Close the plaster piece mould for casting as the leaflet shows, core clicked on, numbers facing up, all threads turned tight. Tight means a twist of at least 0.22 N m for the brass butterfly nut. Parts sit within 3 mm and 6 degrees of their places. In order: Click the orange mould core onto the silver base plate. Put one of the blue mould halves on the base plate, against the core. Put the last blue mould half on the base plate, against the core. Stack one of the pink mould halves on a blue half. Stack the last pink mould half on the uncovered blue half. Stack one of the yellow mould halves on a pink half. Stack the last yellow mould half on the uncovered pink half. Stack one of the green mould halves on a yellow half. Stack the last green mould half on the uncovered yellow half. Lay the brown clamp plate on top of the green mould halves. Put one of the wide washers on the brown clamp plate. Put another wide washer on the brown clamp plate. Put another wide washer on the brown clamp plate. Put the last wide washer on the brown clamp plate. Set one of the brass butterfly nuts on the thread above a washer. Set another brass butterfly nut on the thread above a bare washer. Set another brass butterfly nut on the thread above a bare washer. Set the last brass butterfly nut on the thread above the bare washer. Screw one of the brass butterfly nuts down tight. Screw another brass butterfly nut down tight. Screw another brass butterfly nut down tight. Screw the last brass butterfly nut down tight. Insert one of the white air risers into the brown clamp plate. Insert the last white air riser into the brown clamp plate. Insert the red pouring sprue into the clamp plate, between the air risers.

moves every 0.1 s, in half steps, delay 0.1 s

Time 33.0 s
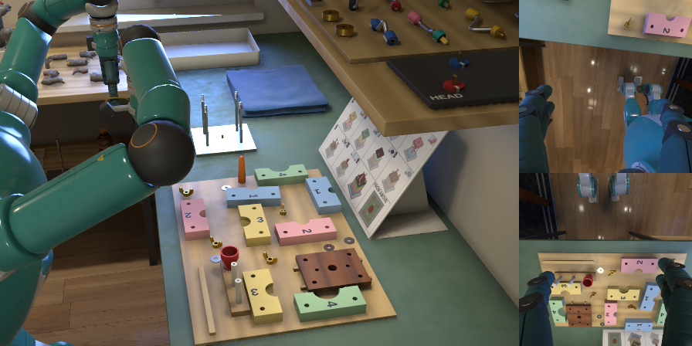C531 R448656520499600499475500597126t500425646i512574647m488574647e466611449 L417649590501600500525500403126t500575645i512426647m488426647e365622635

hold
R500494500e507510505 L500494500
R499478498e515518513 L498478501e503486501
R498462501501500497500e515512517 L497462499501500497500e507476501
R498450501e508498521 L497452499e510468502
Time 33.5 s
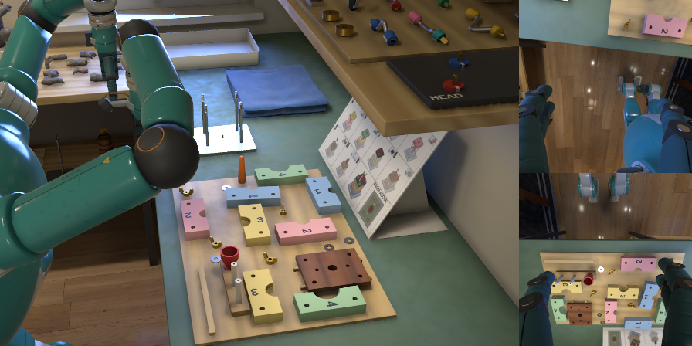C531 R448651520500600500474500597126t500425646i512574647m488574647e469613451 L416644590502600501525500403126t500575645i512426647m488426647e366619635

R499446498e502488517 L498444501e511462499
R499452498e500486513 L500450500e511464499
R500462500e498486510 L500460500e509468500
R503470501e496486506 L503472501501500502500e505470502
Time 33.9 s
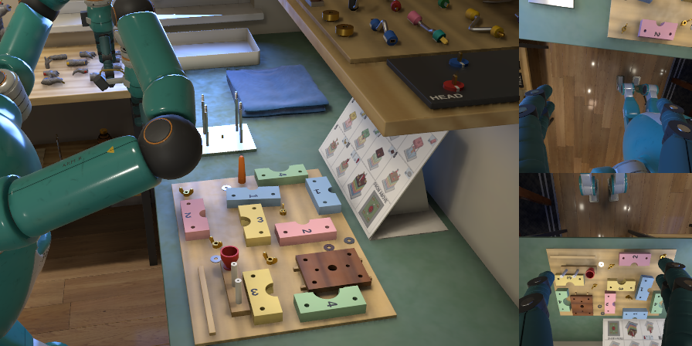C531 R448640519501600500474500597126t500425646i512574647m488574647e469610454 L416633590502600500525500403126t500575645i512426647m488426647e368612635

R504488503499500503500e499500507 L503488501e503478501
R503504501e503514505 L503502501
L503504501
L500498500500500500500
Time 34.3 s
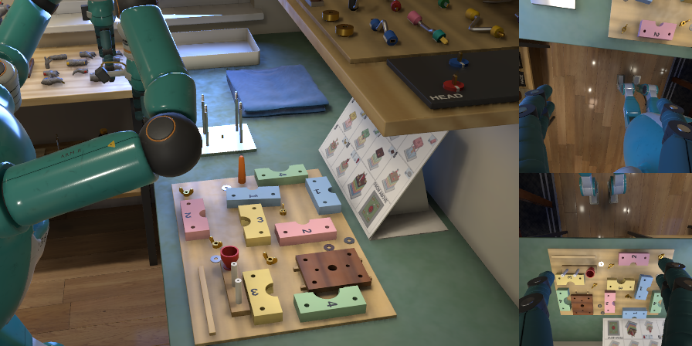C531 R448639520499600499474500597126t500425646i512574647m488574647e469612455 L417632590501600501525500403126t500575645i512426647m488426647e368609635

hold
hold
R500498487502492495500e498488483
R499498471503480487500e497474457
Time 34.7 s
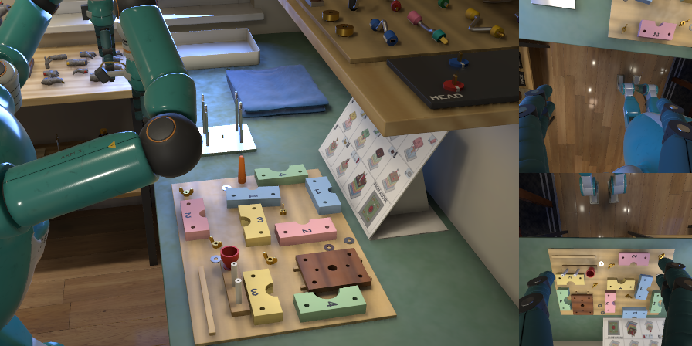C531 R448639519501600500472500596126t500425646i512574647m488574647e469611453 L417632590501600501525500403126t500575645i512426647m488426647e368609635

R496496446508464480500e495472427
R492496421513448473500
R493496401522436467500
R496498393526430467500
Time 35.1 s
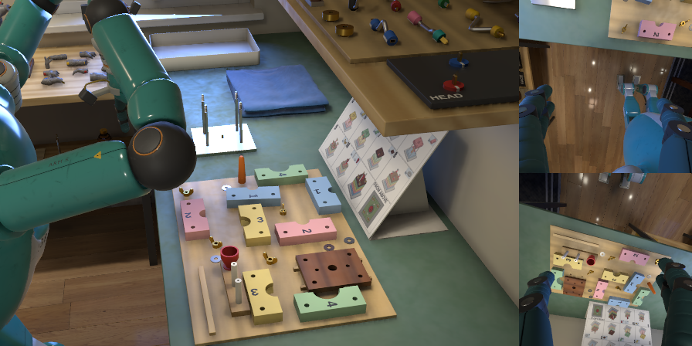C531 R448638503518597515439499579126t500425646i512574647m488574647e468609432 L417632590501600500525500403126t500575645i512426647m488426647e368609635

R498498405523440475500
R498500425521452483500
R499500436520458486500
R499500440519462488500
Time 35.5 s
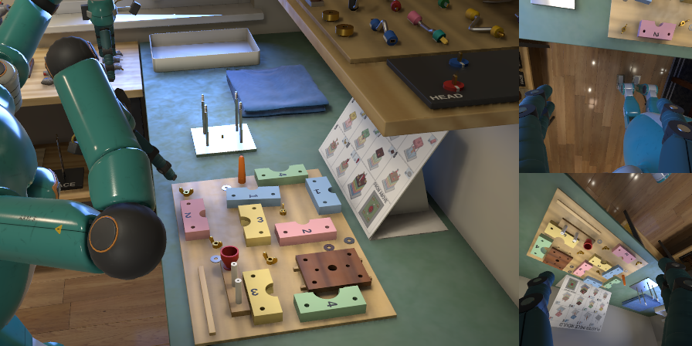C531 R447638484521588543411499545126t500425646i512574647m488574647e457621400 L417632590501600500525500403126t500575645i512426647m488426647e368609635

R499498449516466492500
R498498456513470494500e449558438
R500500460513472496500e473582469
R502500459516472496500e484598486
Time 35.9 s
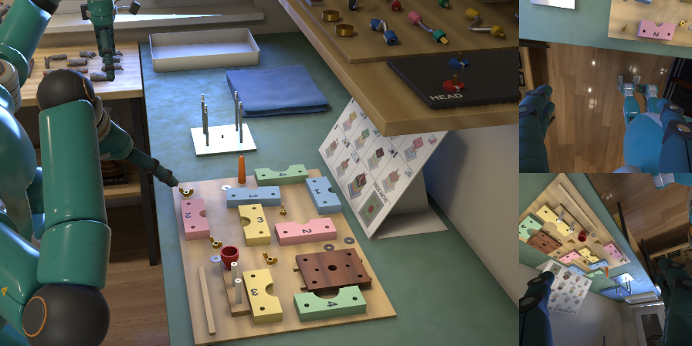C531 R447637476515581556403499526126t500425646i512574647m488574647e446635384 L417632590501600500525500403126t500575645i512426647m488426647e368609635

R501500457516474496500
R501500444519466497500e479604499
R502502428524452499500e465610497
R503502434524456499500e457580490
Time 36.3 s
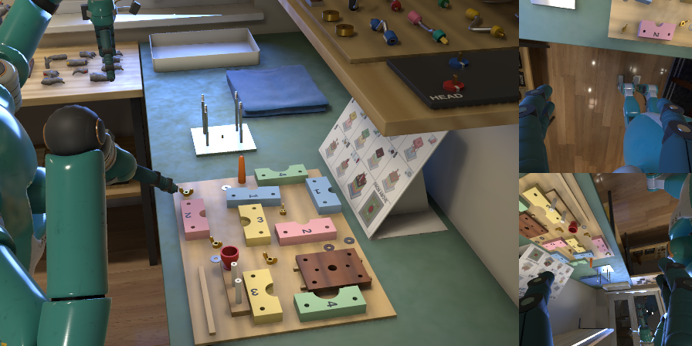C531 R447637463498571571400499498126t500425646i512574647m488574647e440659383 L417632590501600500525500403126t500575645i512426647m488426647e368609635

R502502454518470500500e461538484
R500500478507484501500e479512488
R499500494503494501500e494502496
hold
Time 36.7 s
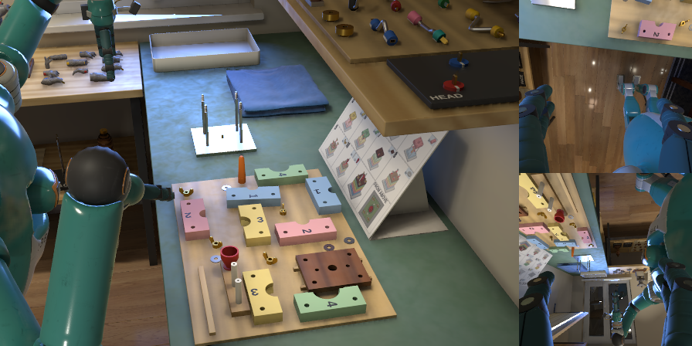C531 R447637457488564576401500484126t500425646i512574647m488574647e435664381 L417632590501600501525500403126t500575645i512426647m488426647e368609635

hold
L507506496
L516518496498498501500t500496500i500504500m500504500
L530534492t500488500i500512500m500512500
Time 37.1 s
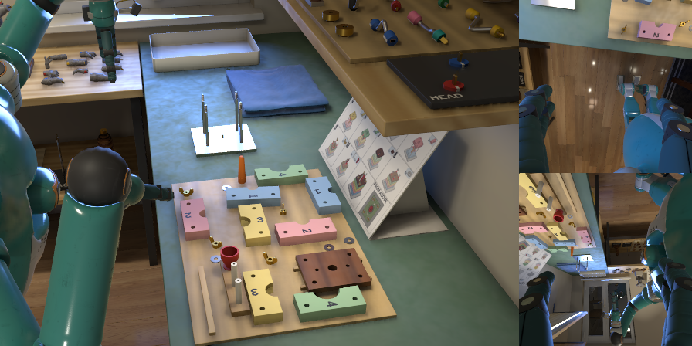C531 R447637457487564576401500484126t500425646i512574647m488574647e435664381 L418634590501600500525500403126t500574646i512427647m488427647e369610635

L541546488497496499500t500488500i500512500m500512500
L553560485497496499500t500490500i500511500m500511500
L563568482497494499500t500493500i500511500m500511500
L567572482495494498500t500494500i500511500m500511500
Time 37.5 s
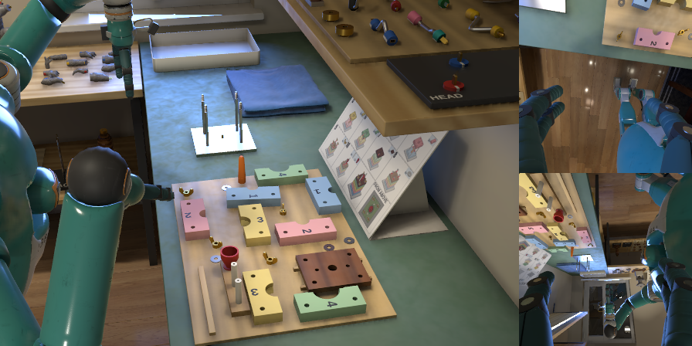C531 R447637457488564576401500484126t500425646i512574647m488574647e435664381 L430646586500600498529498404101t500560646i512442647m488442647e378615635

L567574482495494498500t500495500i500511500m500511500
L567572482496494497500t500494500i500511500m500511500
L569570481496494497500t500493500i500511500m500511500
L573562480496494497500t500492500i500511500m500511500
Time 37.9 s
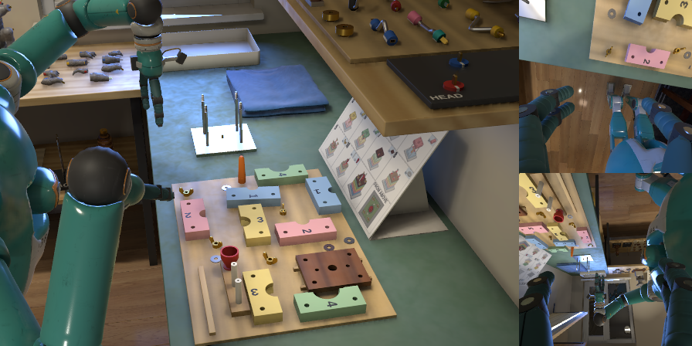C531 R447637457488564576401500484126t500425646i512574647m488574647e435664381 L445662582501600495533495406080t500553646i512456647m488456647e390623634

L576552478496494497500t500491500i500512500m500512500
L584542476496494496500t500491500i500512500m500512500e562524472
L589532476494492496500t500491500i500512500m500512500
L593522476494492496500t500491500i500511500m500511500
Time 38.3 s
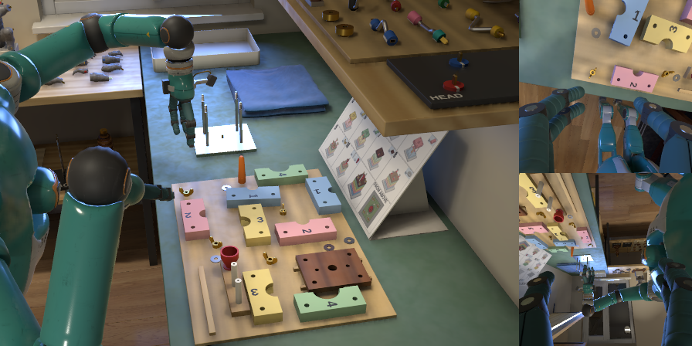C531 R447637457488564576401500484126t500425646i512574647m488574647e435664381 L463672577503600491538491408056t500543646i512469647m488469647e404630628

L592520474496492496500t500489500i500506500m500506500
L581516478496492496500t500488500i500504500m500504500
L565512483496494497500t500487500
L546506488t500493498i500507498m500507498
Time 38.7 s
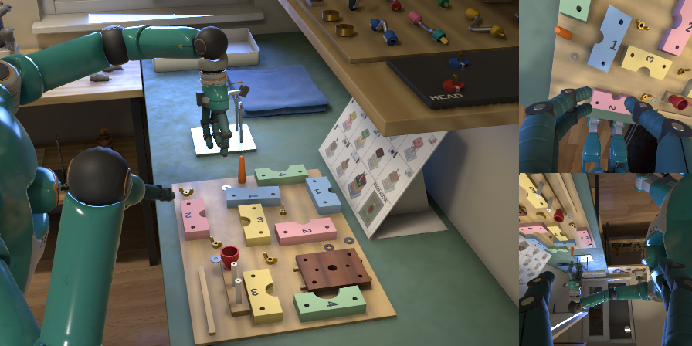C531 R447637457487564576401500484126t500425646i512574647m488574647e435664381 L481676572504599488543487410036t500529646i512476647m488476647e416634619

L527504491499498498500t500496500i500501500m500501500
L513502496t500498500
hold
hold
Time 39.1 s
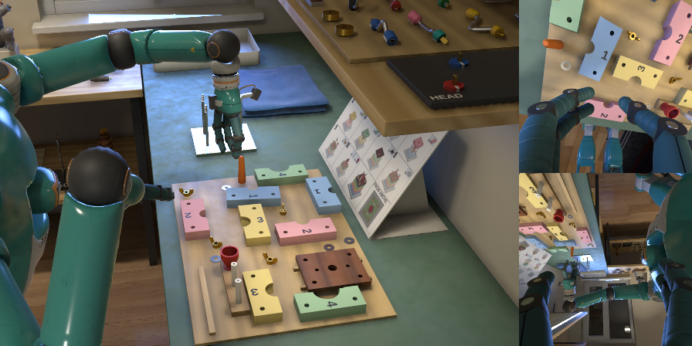C531 R447637457487564576401500484126t500425646i512574647m488574647e435664381 L485677571505599487543486411030t500524646i512478647m488478647e419634616

hold
B501502500
B504507500
B507515500
B511523501
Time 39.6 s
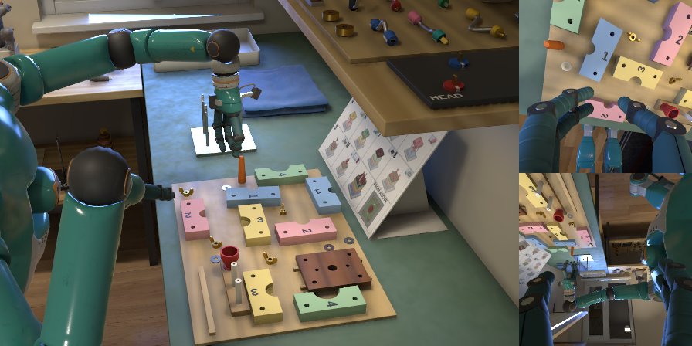C531 R447637459488564576401500484126t500425646i512574647m488574647e435664384 L485676572505599488543486411030t500524646i512477647m488477647e419634620

B514528501
B515530501
B515530501
B514528500
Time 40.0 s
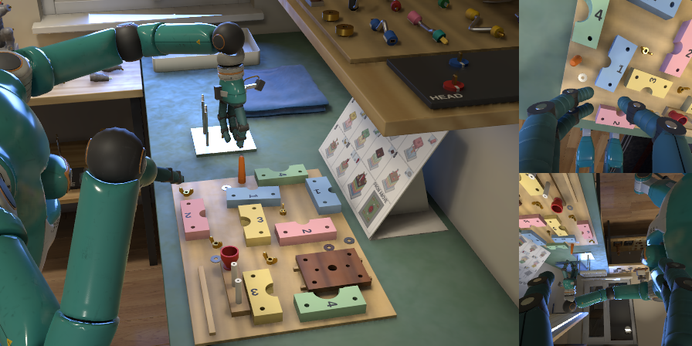C531 R450637473487564576401500483126t500425646i512574647m488574647e439664398 L488677587505599487544486411030t500524646i512477647m488477647e422634634

B512524500
B509518500
B505510501
hold
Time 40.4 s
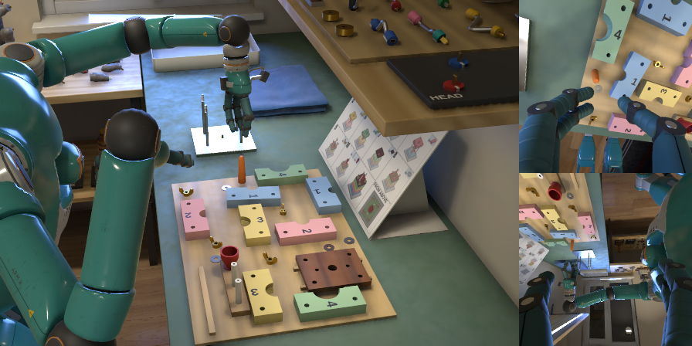C531 R452637484487564576401500483126t500425646i512574647m488574647e441664408 L490677598505599487544486411030t500524646i512477647m488477647e424634643

hold
hold
hold
hold
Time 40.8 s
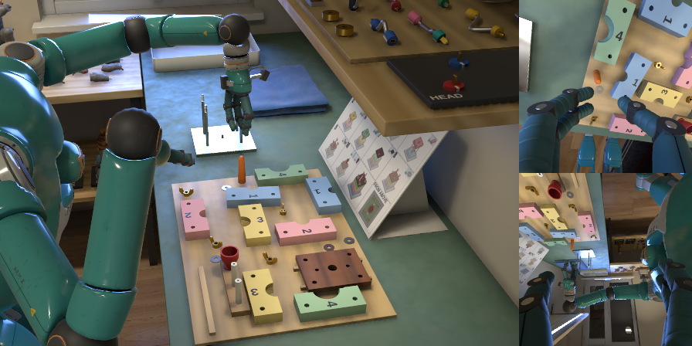C531 R452637484487564576401500483126t500425646i512574647m488574647e441664407 L490676598505599487544486411030t500524646i512477647m488477647e424634643

hold
hold
L500504500
L502508499
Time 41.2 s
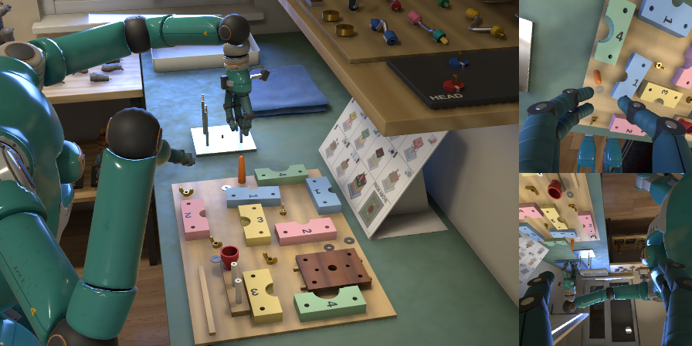C531 R452637484487564576401500483126t500425646i512574647m488574647e441664407 L490677598505599487544486411030t500524646i512477647m488477647e424634643

L501514497
L501518497501502497500
L500524500
L500528500500500500500
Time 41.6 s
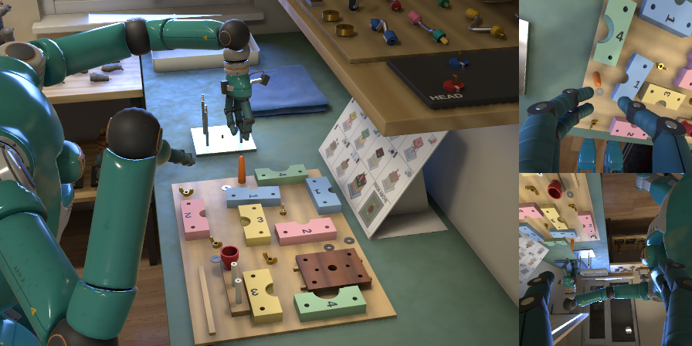C531 R452637484487564576401500483126t500425646i512574647m488574647e441664407 L490681598506599488543486411030t500524646i512477647m488477647e423636643

L500530500
L500530500
L500530500
L500528500
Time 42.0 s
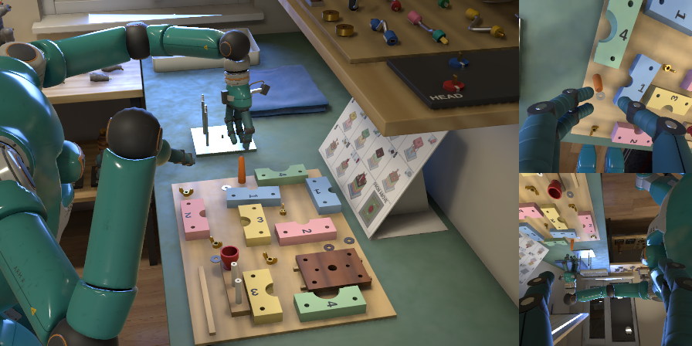C531 R452637484487564576401500483126t500425646i512574647m488574647e441664407 L490687598506599488543486411030t500524646i512477647m488477647e423640644

L500522500
L498516501
L500510500
L500506500
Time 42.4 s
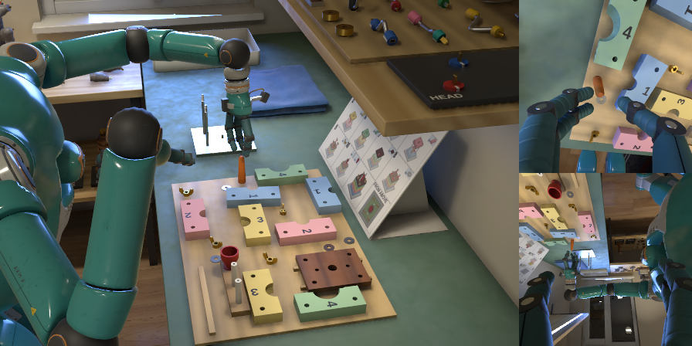C531 R452637484487564576401500483126t500425646i512574647m488574647e441664407 L490691598506599488543486411030t500524646i512477647m488477647e423641644

hold
hold
hold
L500516500
L498532501
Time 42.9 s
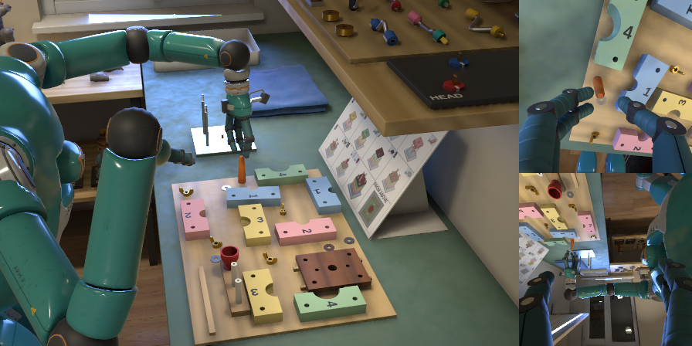C531 R452637484487564576401500483126t500425646i512574647m488574647e441664407 L490693598506599488543486411030t500524646i512477647m488477647e422642644

L498546501
L498550501
L498540501
L500524500
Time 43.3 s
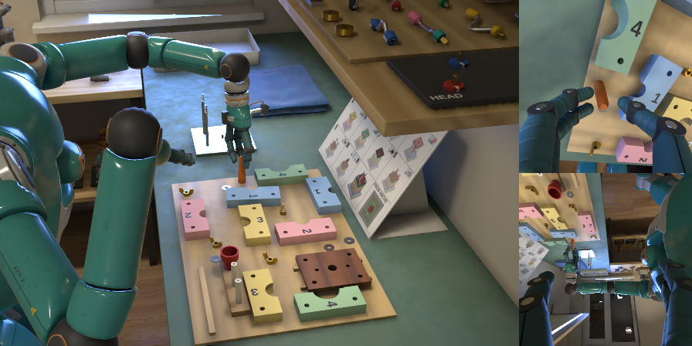C531 R452637484487564576401500483126t500425646i512574647m488574647e441664407 L490702598506599488543486411030t500524646i512477647m488477647e422647644

L500512500
hold
L500500500
Lt500495500i500505500m500505500
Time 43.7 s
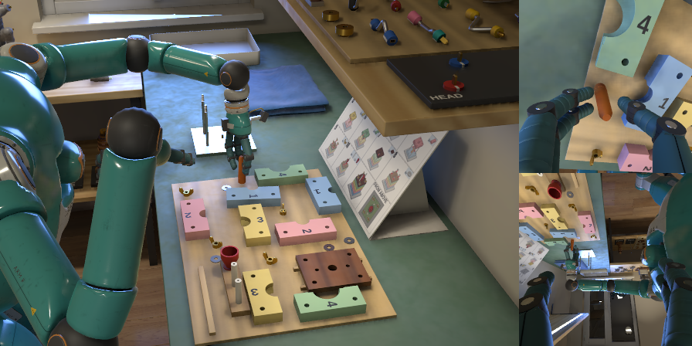C531 R452637484487564576401500483126t500425646i512574647m488574647e441664407 L490704598506599488543486411030t500524646i512477647m488477647e422648644

Lt500494500i500506500m500506500
Lt500494500
Lt500494500i500506500m500506500
Lt500494500i500506500m500506500
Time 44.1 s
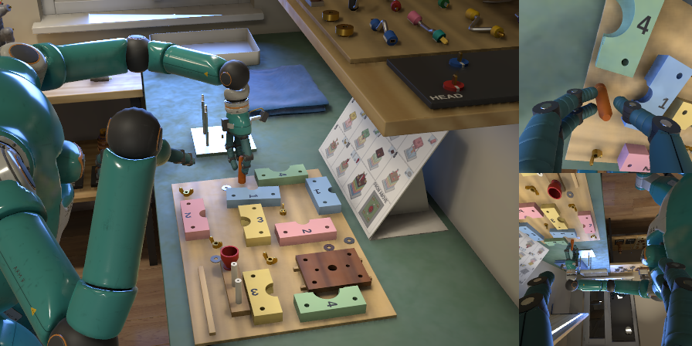C531 R452637484487564576401500483126t500425646i512574647m488574647e441664407 L490704598506599488543486411017t500517646i512483647m488483647e422647644

Lt500494500i500506500m500506500
Lt500494500i500506500m500506500
Lt500499499i500501499m500506499
Lt500496498i500504498m500503498
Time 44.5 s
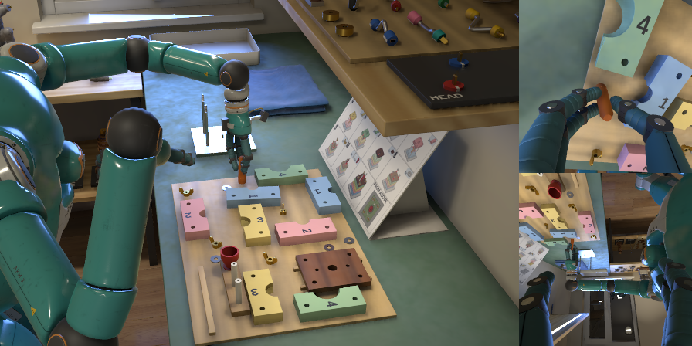C531 R452637484487564576401500483126t500425646i512574647m488574647e441664407 L490704598506599488543486411009t500514646i512487648m488488648e422647644

Lt500491496i500508497m500506497
L500498500t500489495i500508497m500506497
L499490498t500490496
L497478495497500499500i500508497
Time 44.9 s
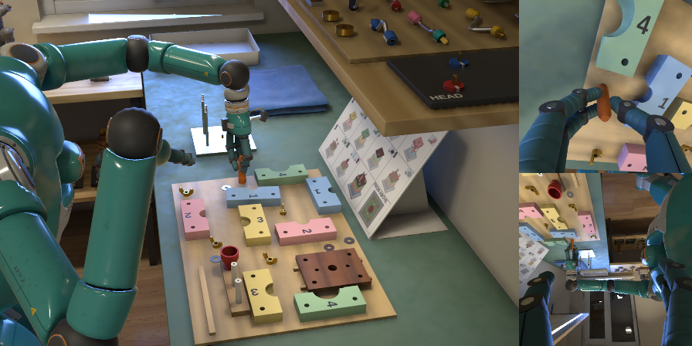C531 R452637484487564576401500483126t500425646i512574647m488574647e441664407 L490703598506599488543486411006t500512645i512488647m488489647e422647644

L496462482495502498500
L490452467490504498500m500507497
L485444447486506498500
L480444432483508497500t500490496i500509496
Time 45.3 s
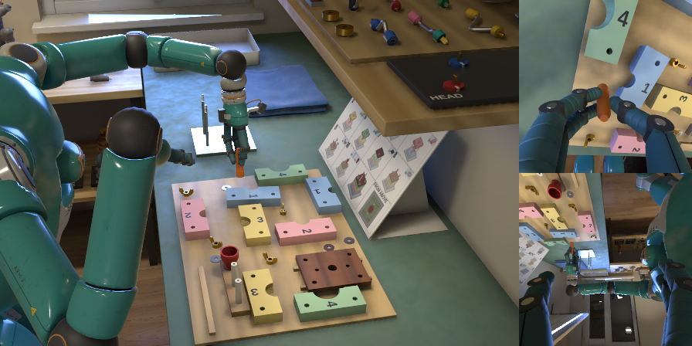C531 R452637484487564576401500483126t500425646i512574647m488574647e441664407 L488693590507598480540479411006t500512645i512488647m488489646e422644644

L476446420479510497500
L475448414477510498500
L474450412477510498500m500507497
L474450412477510498500
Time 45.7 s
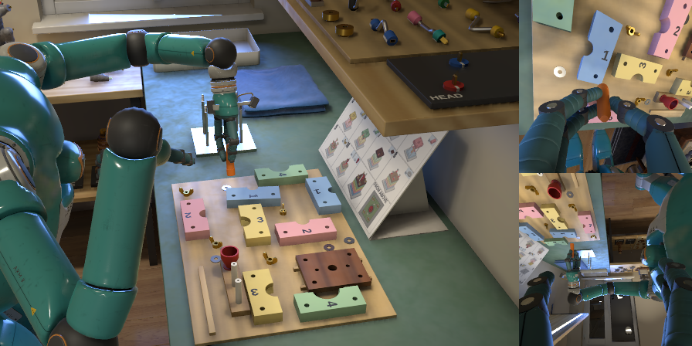C531 R452637484487564576401500483126t500425646i512574647m488574647e441664407 L482681571507593464533464413006t500512645i512488647m488489646e424644642

L473448415478510500500
L475446414478510500500m500508497
L478444419478508500500t500489496i500510497
L478436424478508500500
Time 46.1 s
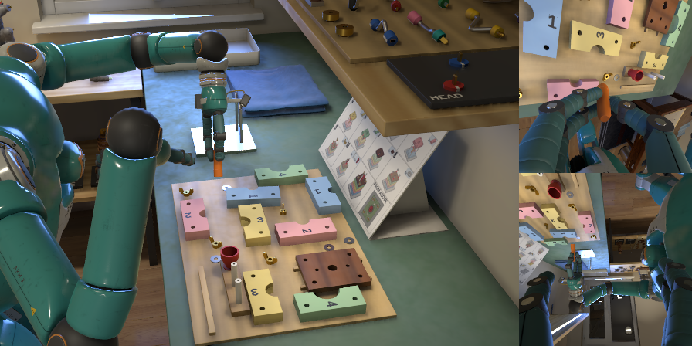C531 R452637484487564576401500483126t500425646i512574647m488574647e441664407 L477669552505586449527450418006t500512645i512488647m488489646e428643637

L480428427480506501500t500489495i500510496
L480426432483506502500
L481422434482506500500t500489495i500511495m500509496
L481422436481506503500
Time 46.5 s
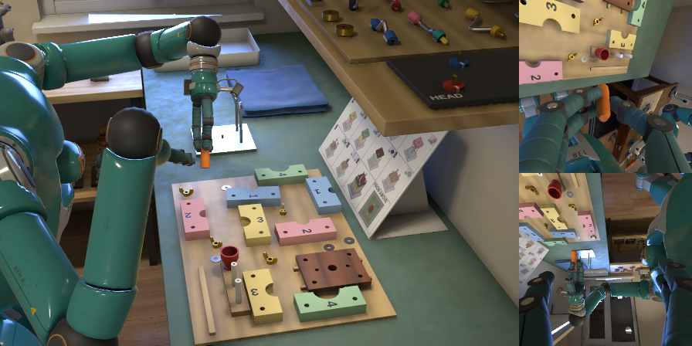C531 R452637484487564576401500483126t500425646i512574647m488574647e441664407 L472653537502578437523439424006t500511645i512488647m488489646e434640631

L482420437481506503500t500488495
L483420435483506502500
L483420435483506502500
L481420436483506502500
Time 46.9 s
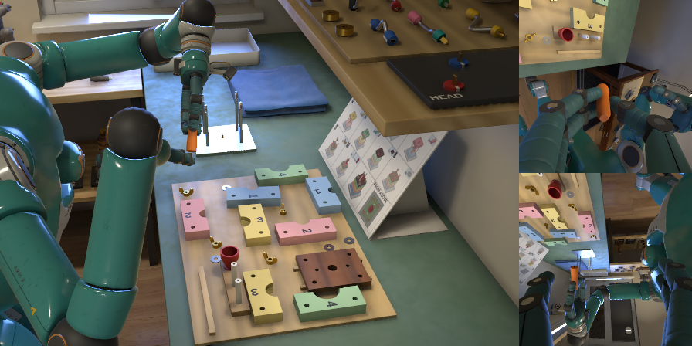C531 R452637484487564576401500483126t500425646i512574647m488574647e441664408 L468635522497569428521430432006t500511645i512488647m488489646e440634621

L481420436481504503500
L482424437483504502500
L483432444486504503500
L488442453487504502500
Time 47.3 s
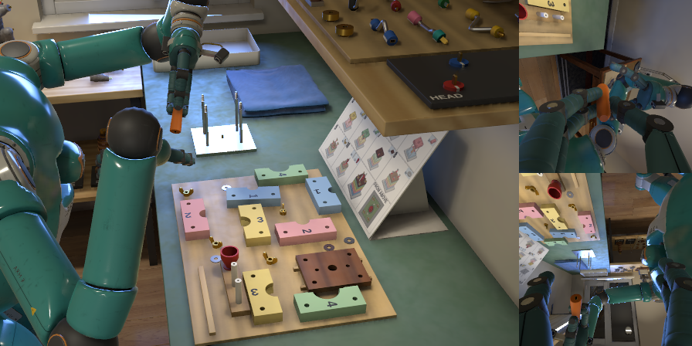C531 R452637484487564576401500483126t500425646i512574647m488574647e441664407 L463618508493560420520423440006t500511645i512488647m488489646e444627611

L491460469489502501500
L496476482
L498490492498500501500
hold
